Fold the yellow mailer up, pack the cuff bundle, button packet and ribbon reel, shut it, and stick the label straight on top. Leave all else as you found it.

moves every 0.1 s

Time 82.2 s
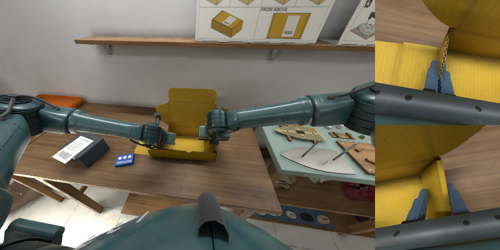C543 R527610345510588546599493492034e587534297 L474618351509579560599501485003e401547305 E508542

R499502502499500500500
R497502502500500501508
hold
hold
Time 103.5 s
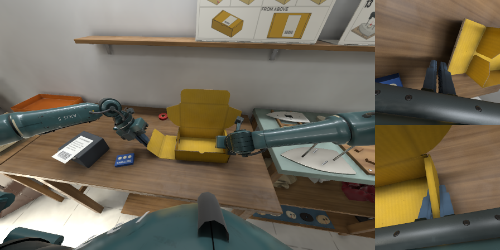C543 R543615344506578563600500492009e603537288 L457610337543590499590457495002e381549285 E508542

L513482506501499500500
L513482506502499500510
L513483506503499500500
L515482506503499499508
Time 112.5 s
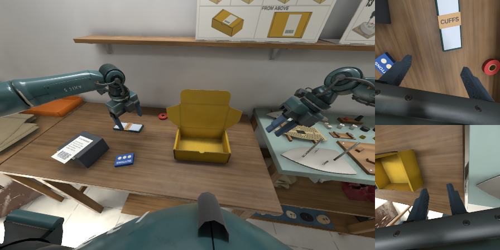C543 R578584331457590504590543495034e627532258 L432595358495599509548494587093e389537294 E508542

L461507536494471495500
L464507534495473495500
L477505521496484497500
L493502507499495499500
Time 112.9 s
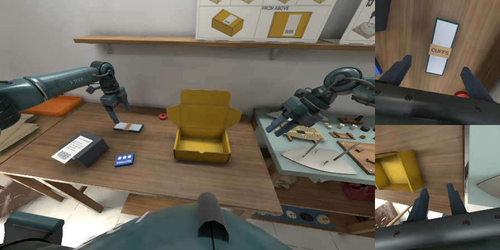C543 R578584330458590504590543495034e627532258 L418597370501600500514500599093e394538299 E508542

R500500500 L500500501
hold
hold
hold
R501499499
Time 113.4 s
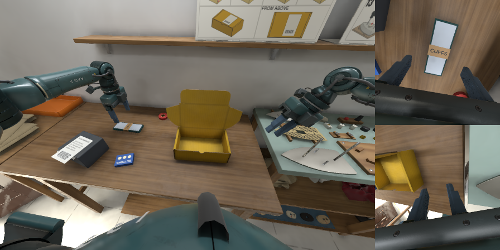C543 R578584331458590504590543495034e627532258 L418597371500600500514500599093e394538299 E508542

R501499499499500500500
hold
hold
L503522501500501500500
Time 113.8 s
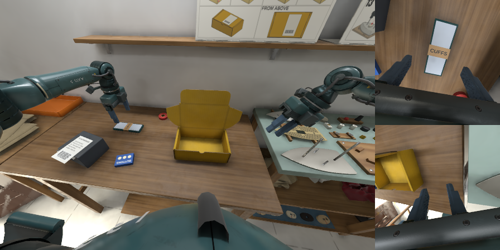C543 R578584330458591503590543495034e627531258 L418597371500600500514500599093e394538299 E508542

L505542502500502500500
L504547501
L502537500500501500500
L501526500
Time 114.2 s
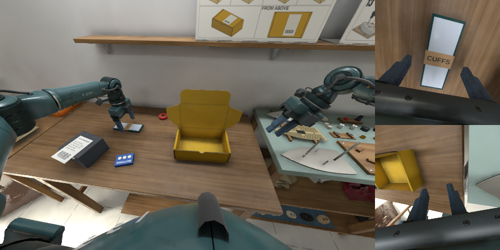C543 R578584330458591503590542495034e627531258 L419614371500600500516500599093e396545301 E508542

L500517500
L500508500
hold
hold
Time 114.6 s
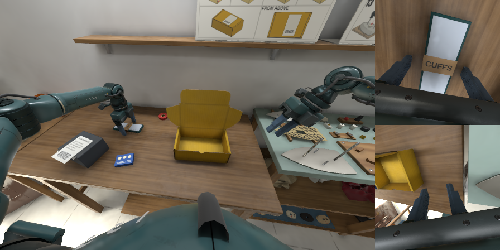C543 R578584330458591503590543495034e627531258 L420619371500600500516500599093e397547301 E508542

L500500500500500500460
L500500500500500500460
L500500500500500500460
L500500500500500500465
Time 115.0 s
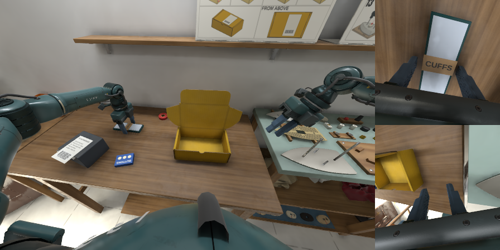C543 R578584330458591503590543495034e627531258 L420619371500600500516500599069e397547301 E508542

hold
hold
hold
hold
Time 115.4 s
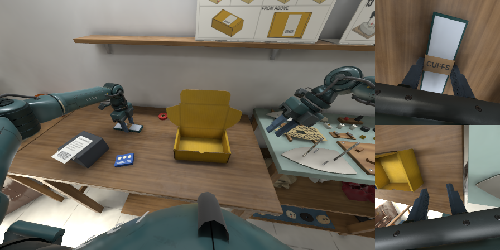C543 R578584330458591503590543495034e627531258 L420619371500600500516500599048e397547301 E508542

L500497500
L500482501
L500464501500500500495
L500455500
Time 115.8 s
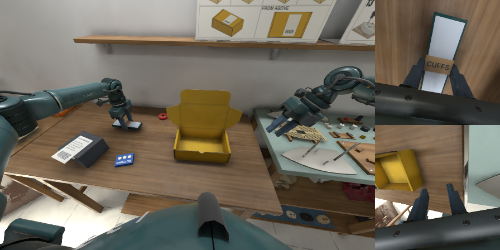C543 R578584330458591503590543495034e627531258 L419611371500600500516500599047e396544301 E508542

L502454498
L507458491
L515464482e490482490
L524478471500499500500
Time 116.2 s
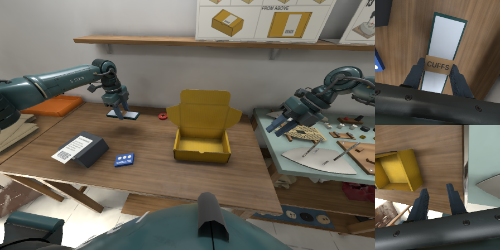C543 R578584330458591503590543495034e627531258 L423594367500600501516499599046e393537298 E508542

L530490463
L533498459499498500500
L535499458
L537500458499498499500
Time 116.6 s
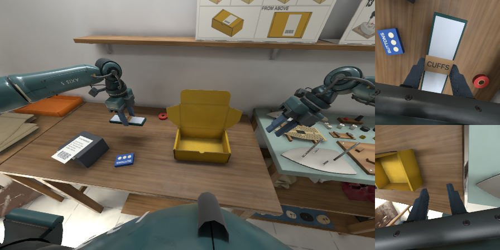C543 R578584330458590503590543495034e627531258 L436591351499600501514500599046e388535294 E508542

L539500461
L543501468500498499500
L548501475e519495517
L552500484499499500500e527492523
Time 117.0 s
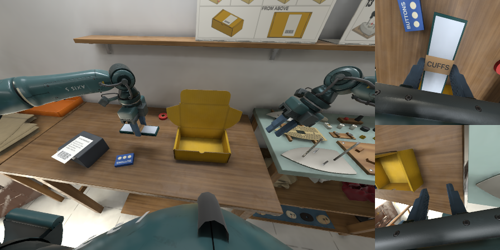C543 R578584330458591503590542495034e627531258 L454591337500600501512499599046e391535296 E508542

L554500491499499500500
L555500495500498499500
L555501496500498499500
L554501497
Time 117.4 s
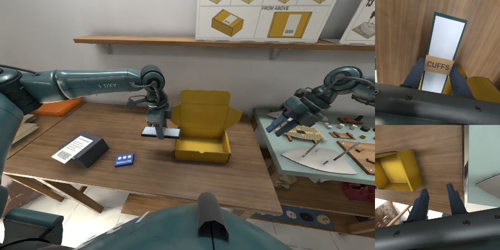C543 R578584330458591503590542495034e627531258 L477591335500600500509500600046e407533308 E508542

L555502499500499500500
L554504501500498500500
L554507503
L553508505500499499500
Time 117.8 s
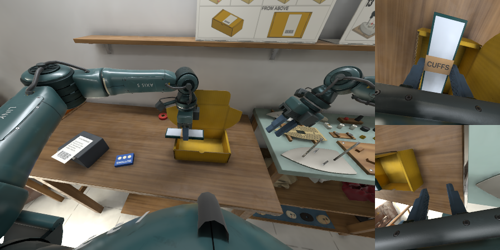C543 R578584330458591503590542495034e627531258 L500593335499600500507500600046e428534315 E508542

L550508506501499499500e549503506
L531506504501499499500e529500502
hold
L500500501
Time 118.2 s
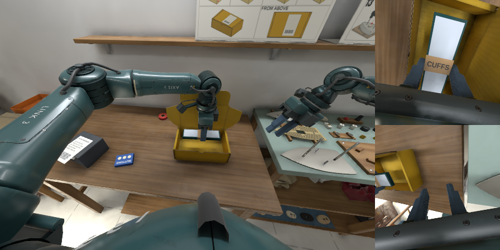C543 R578584330458591503590542495034e627531258 L514595337500600500506500600046e442535317 E508542

hold
L500502500
L499516500
L499532500
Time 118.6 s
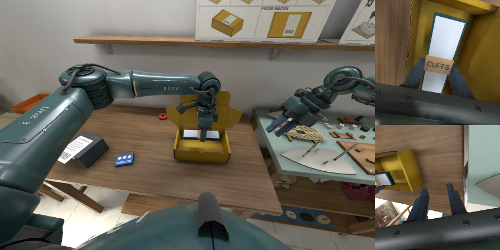C543 R578584330458591503590543495034e627532258 L514598337500600501506499600046e442536317 E508542

L500540500
L500539500
L500532500
L500524500500500500517
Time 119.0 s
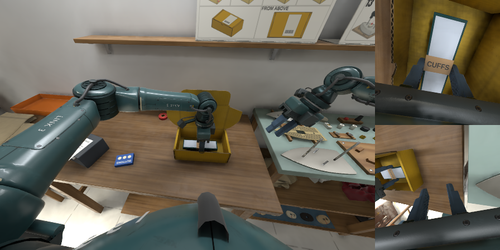C543 R578584330458591503590542495034e627531258 L514614337500600500506500600046e443544317 E508542

L500514500
L500507500
L500502501
L500499500
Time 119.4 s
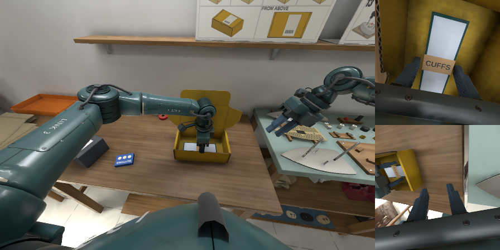C543 R578584330458591503590543495034e627532258 L514618337500600500506500600063e443546317 E508542

L500490500
L500478500
L500466501
L499459500500500500529
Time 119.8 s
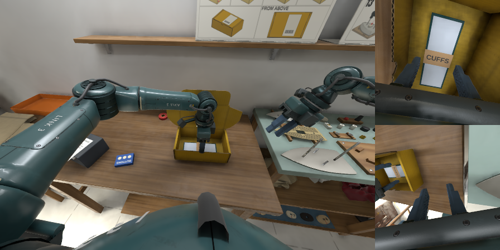C543 R578584330458591503590543495034e627532258 L514610337500600500506500600063e443542317 E508542

L494457499
L486460497500499500500
L470475494500497500500
L455490492500496500500
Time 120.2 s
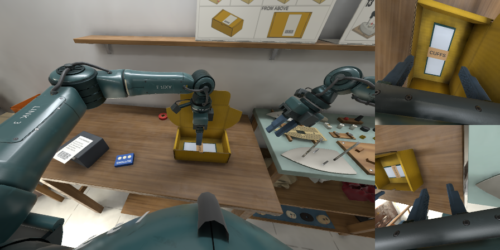C543 R578584330457590503590543495034e627532258 L507594336500600501504499600090e434534316 E508542

L448500491499495501500
L447503490499495501500
L447504489499495500500e449499482
L447503490500495500500e450498478
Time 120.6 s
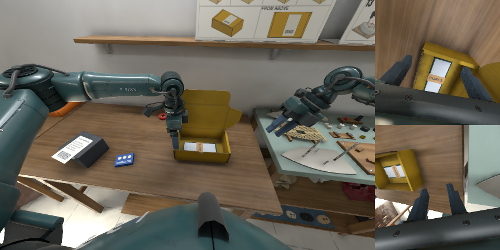C543 R578584330458590503590543495034e627532258 L485594331501600500497500600092e413534311 E508542

L447503490500495501500
L447504490500495501500
L447504490499495500500
L447503490499495500500
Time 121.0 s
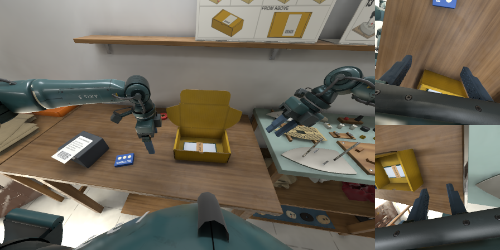C543 R578584330458590503590543495034e627532258 L463596327501600501489499599092e393535298 E508542

L447503490500495501500
L447503490500495501500
L447503489499495501500
L451503490500496501500
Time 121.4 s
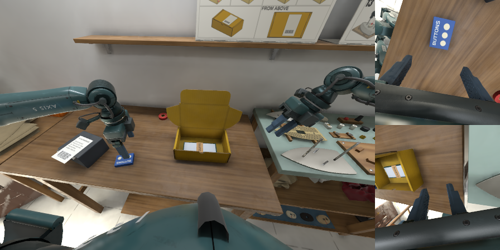C543 R578584330458590503590543495034e627532258 L440597322500600500482500598092e378538280 E508542

L469502494
L489501498500499500500
hold
hold
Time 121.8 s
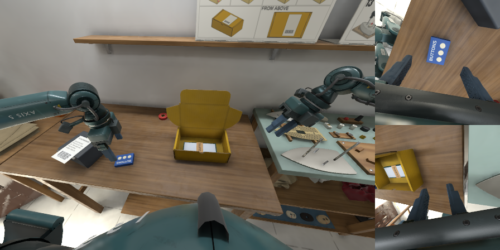C543 R578584330458590503590543495034e627532258 L432597320500600501480499598092e374539273 E508542

L502521502
L503541503e506505508
L503546502
L502537501500501500500
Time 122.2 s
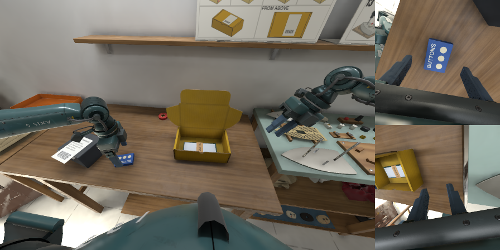C543 R578584330458591503590542495034e627531258 L433610321500600500480500598092e375541276 E508542

L501526500
L500516500
L500508500
hold
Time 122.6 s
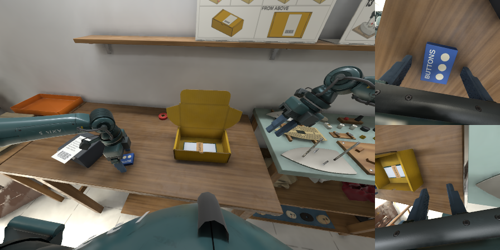C543 R578584330458591503590542495034e627531258 L433619321500600500481500598092e376543278 E508542

hold
L500499500500500500460
L500499500500500500460
L500499500500500500460
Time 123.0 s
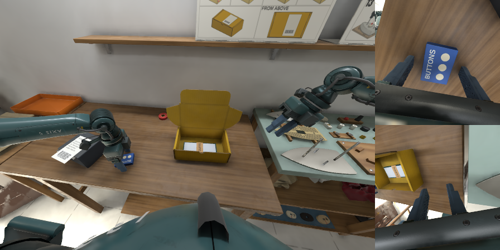C543 R578584330458591503590543495034e627531258 L434619321500600500481500598081e376543278 E508542

L500500500500500500462
hold
hold
hold
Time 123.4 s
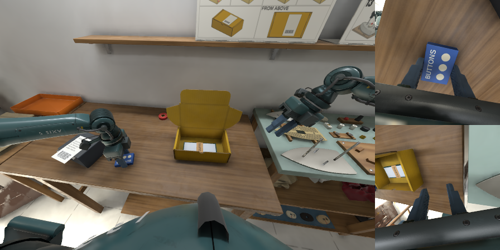C543 R578584330458591503590543495034e627531258 L434619321500600500481500598050e376543278 E508542

hold
L500497500
L500481500
L500462501500500500490
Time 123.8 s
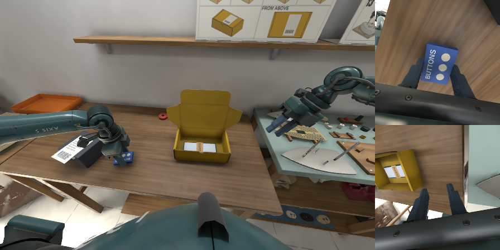C543 R578584330458591503590543495034e627531258 L434613321500600500481500598050e376543277 E508542

L500453500
L503454500
L514459502500501500500
L528466505500502500500e513485522
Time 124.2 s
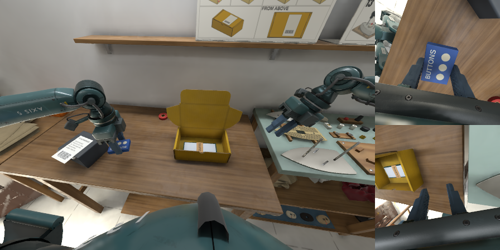C543 R578584330458591503590542495034e627532258 L436597322500600501481500598049e376539277 E508542

L542480507500503500500e524485535
L551493509500504500500
L555500509499505500500
L556500509500505500500
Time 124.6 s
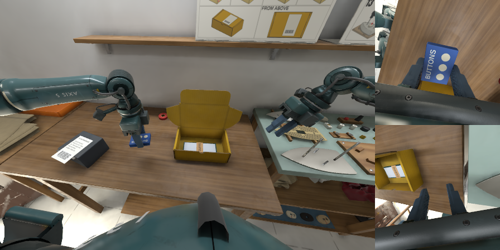C543 R578584330458591503590542495034e627531258 L459591326499600500488500599049e388534293 E508542

L556501509500504499500
L557501510500504499500e547496533
L557501509500505499500e550494529
L555500509501505500500
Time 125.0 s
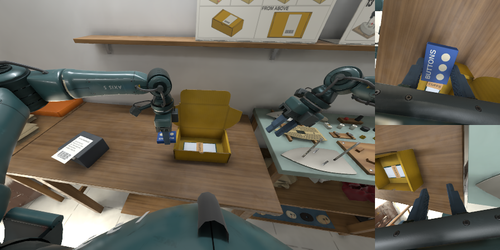C543 R578584330458591503590542495034e627531258 L483592330500600500494500600049e408532308 E508542

L555500509501505499500
L555501509500504499500
L556501510500504499500
L556500510501505500500
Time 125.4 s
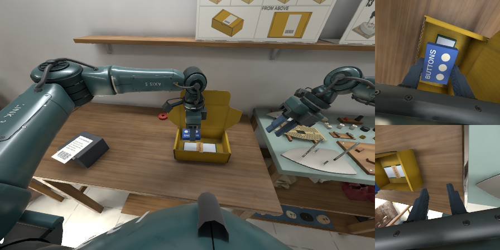C543 R578584330458591503590542495034e627531258 L506592334500600500501500600049e431532316 E508542

L556500510501505500500
L552500509501504499500
L532500506500503499500
L511500502
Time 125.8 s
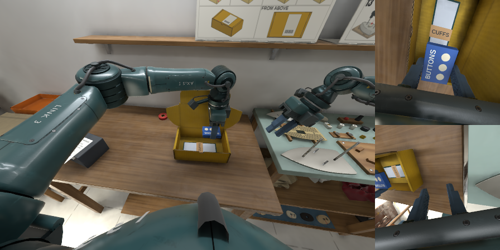C543 R578584330458591503590543495034e627531258 L523592337500600500506500600049e451534317 E508542

hold
hold
hold
hold
L499500501
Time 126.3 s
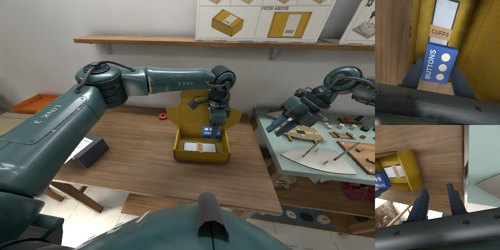C543 R578584330458591503590543495034e627531258 L523592337500600500506500600049e451534317 E508542

hold
hold
hold
L500517500
L500534500
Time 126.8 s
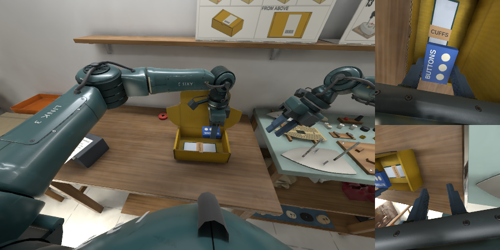C543 R578584330458591503590543495034e627532258 L523594338500600500506500600049e451535317 E508542

L500542500
L500539500
L500532500
L500523500501500500513
